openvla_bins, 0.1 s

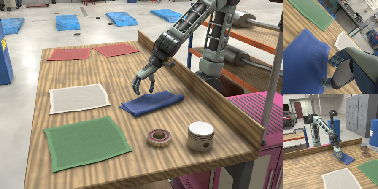R 13 -15 1152, 1 90 44, -95 15 -28, 43, tips 13 14 105, 17 69 106, 3 70 105, -11 73 102, -23 74 91. Camera 1410, -1 -90 -44

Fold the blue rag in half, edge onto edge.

128 128 128 128 128 128 167 128 128 128 128 128 128 128 128 128 128 128 128 128 128 128
